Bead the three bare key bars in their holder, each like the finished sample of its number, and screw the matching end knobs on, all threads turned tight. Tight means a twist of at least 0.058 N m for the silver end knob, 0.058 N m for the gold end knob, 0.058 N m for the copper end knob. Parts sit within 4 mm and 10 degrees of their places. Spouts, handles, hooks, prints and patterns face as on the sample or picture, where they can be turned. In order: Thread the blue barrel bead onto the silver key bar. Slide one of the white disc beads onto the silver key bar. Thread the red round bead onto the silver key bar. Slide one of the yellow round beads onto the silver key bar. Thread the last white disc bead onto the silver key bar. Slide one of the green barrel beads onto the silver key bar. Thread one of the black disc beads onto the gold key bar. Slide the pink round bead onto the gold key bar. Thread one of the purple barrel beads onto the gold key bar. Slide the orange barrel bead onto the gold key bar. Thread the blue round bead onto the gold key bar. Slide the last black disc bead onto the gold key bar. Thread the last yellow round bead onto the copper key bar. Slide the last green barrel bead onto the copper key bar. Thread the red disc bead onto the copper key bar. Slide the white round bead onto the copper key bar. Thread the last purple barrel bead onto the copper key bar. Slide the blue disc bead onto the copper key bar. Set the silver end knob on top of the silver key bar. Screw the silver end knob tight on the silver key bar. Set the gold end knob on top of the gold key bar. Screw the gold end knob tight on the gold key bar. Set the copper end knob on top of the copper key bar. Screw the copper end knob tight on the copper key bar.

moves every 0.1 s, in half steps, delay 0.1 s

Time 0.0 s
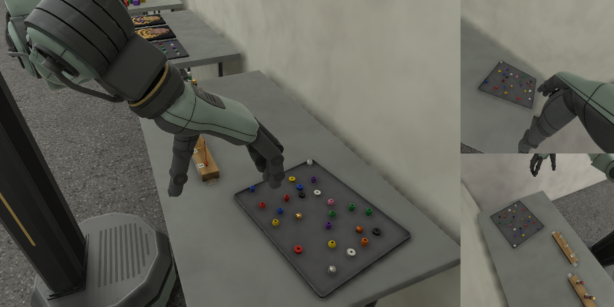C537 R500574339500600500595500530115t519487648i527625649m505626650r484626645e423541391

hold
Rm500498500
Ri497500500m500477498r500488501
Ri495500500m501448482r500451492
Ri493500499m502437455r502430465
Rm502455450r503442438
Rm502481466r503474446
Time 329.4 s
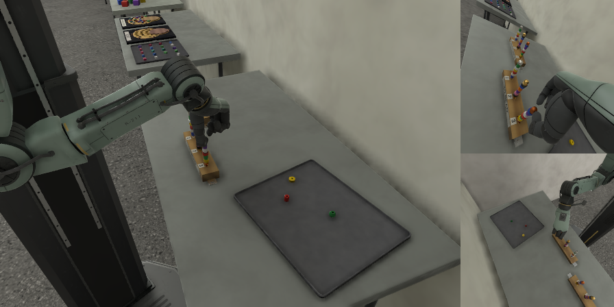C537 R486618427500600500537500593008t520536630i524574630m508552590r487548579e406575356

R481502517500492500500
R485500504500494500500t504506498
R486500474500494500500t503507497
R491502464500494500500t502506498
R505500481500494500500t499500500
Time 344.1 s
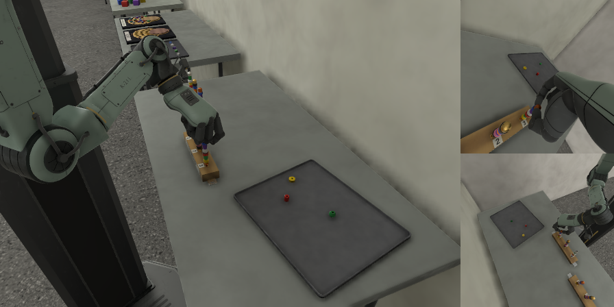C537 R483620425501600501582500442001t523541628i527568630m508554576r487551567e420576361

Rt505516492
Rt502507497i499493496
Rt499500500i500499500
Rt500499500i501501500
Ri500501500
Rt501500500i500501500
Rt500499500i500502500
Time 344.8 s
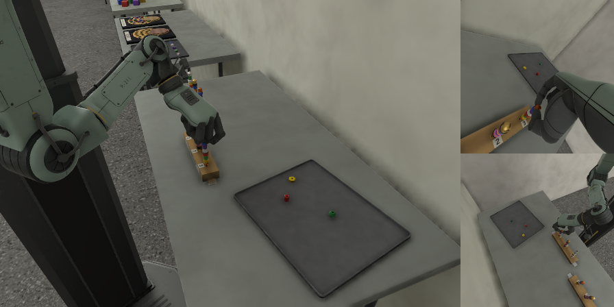C537 R483620425501600501582500442004t523539628i527570630m508554576r487551567e420576361

hold
hold
R500500500498490500500t500499499
R502500500498474502500
R504500501500452502500
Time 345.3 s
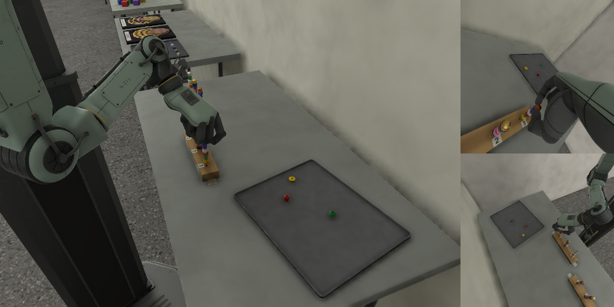C537 R484620425500600500585500447006t523538628i527571630m508554576r487551567e420576361

R504500499500430500500t500501501i499502500m500499506r500498505
R502500498500424498500i498502500m500498507r500499506
R500500500502430498500m500499506r500498506
R502500500502436500500
R502500500502440500500t499502500
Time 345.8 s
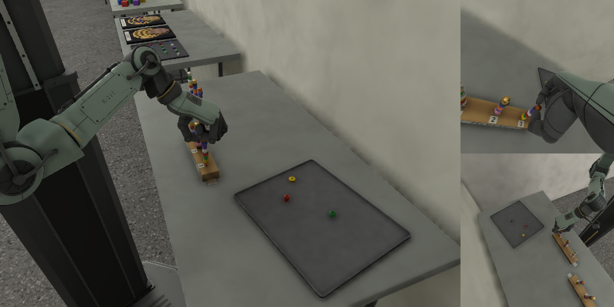C537 R484620425500600499600500507006t523538629i525573630m508553583r487549574e411574347

R502500502502446498500
R502500500502450498500
R502500500502452500500
R502500500502452500500
R502500502502452500500t500501499
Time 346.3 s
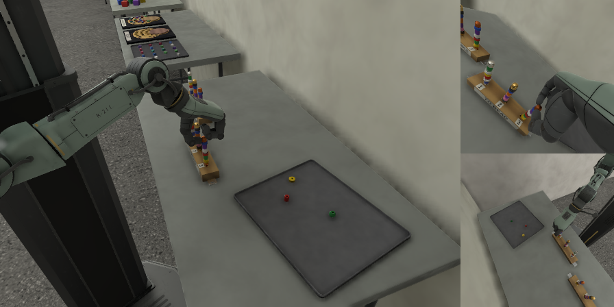C537 R484620425500600500584500554006t523538629i525573630m508553583r487549574e402572344

R502500502500452500500
R502500502500452500500
R502498502502450500500
R502498502502448502500
R502500502500446502500
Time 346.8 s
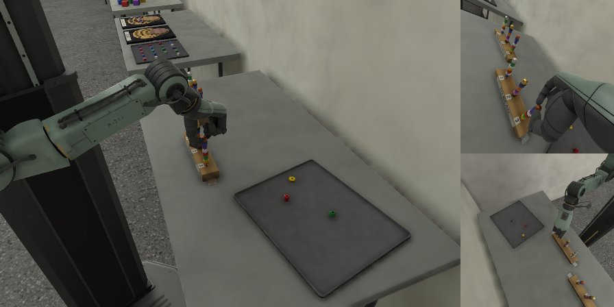C537 R485620426501600500551500586006t523538629i525573630m508553583r487549574e400573351

R502500502500442502500
R501500504500434502500
R501500504500430502500
R502500502500454502500
R502498500500482502500
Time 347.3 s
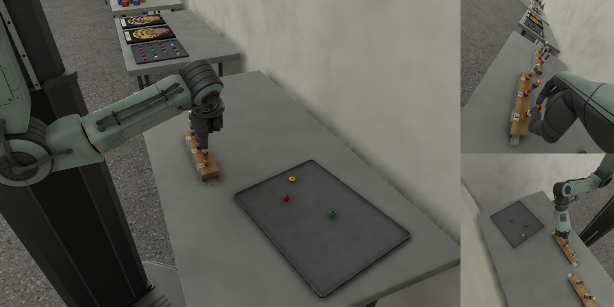C537 R485620426501600500496500600006t523538629i525573630m508553583r487549574e412576361

Rt499502499
R498500502t499501500i499499500m500499506r500500506
Rt499500500i499495500
Rr500500504
Ri500495500
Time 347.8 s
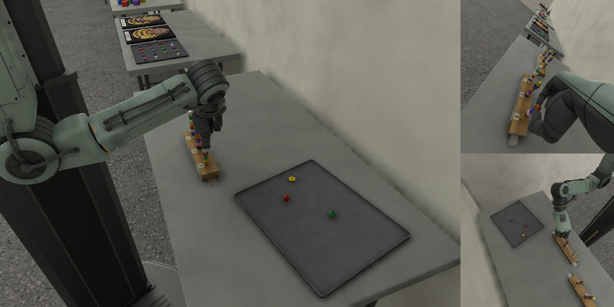C537 R485620426500600500492500600004t522538629i524571631m508552589r487549580e415576362

Ri501495500
Rt501503499i501498499
Rt502511496i502492495m500500498r500500497
Rt502518492i502486491m500500496r500500496
R500500500500502500500t502520490i503484489
R500504498500514500500t503521490i504482489m500500496r500500497
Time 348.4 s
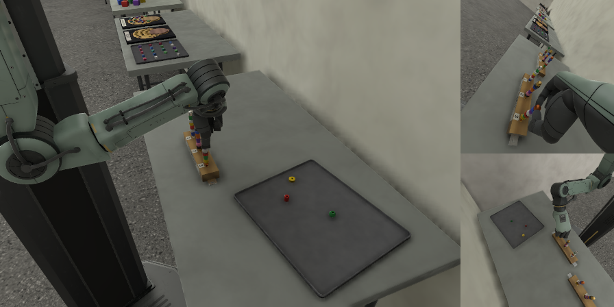C537 R485620426500600500492500600002t522538629i524568631m508552586r487549577e415576362

R500510498500530500500m500500496r500500497
R500512498500546500500m500500496r500500497
R500510498500558500500m500500496r500501497
R498508498500562500500m500500496r500501497
R498508498500560500500
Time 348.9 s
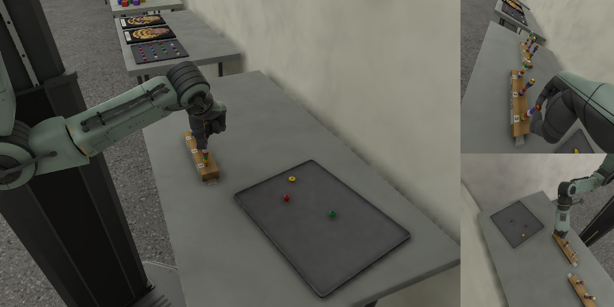C537 R485620426500600500530500595002t520539629i524568631m508552580r487549572e406575357

R498508498498554500500m500501497r500501497
R498508498498550500500
R498510498500550498500
R498510498500550498500m500501499r500501498
R496510497498548500500
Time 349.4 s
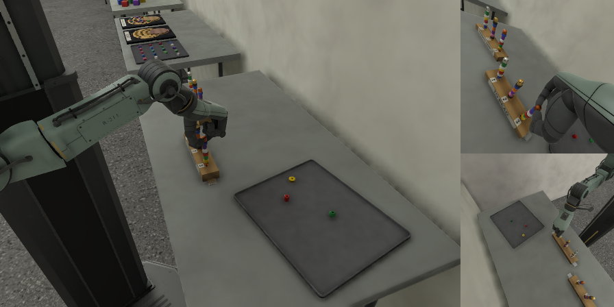C537 R485620425500600500569500572003t520539629i524568631m508553577r487551569e400573348

R496510497498548500500
R498510498498548500500
R496508499500548500500
R496508497500552500500
R498508498498556500500
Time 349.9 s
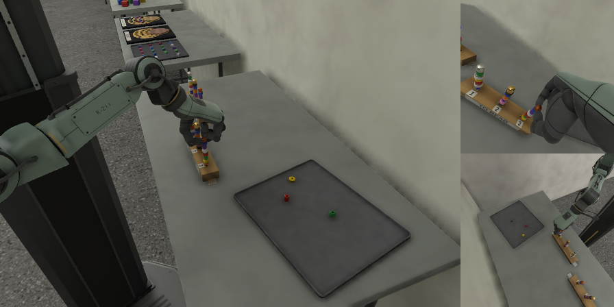C537 R485620425500600501594500535003t519539629i524568631m508554576r487551567e404573343

R496508497498558502500
R496508499498560502500t508521489
R496508499498570502500
R496508499498578500500
R496506501498568500500
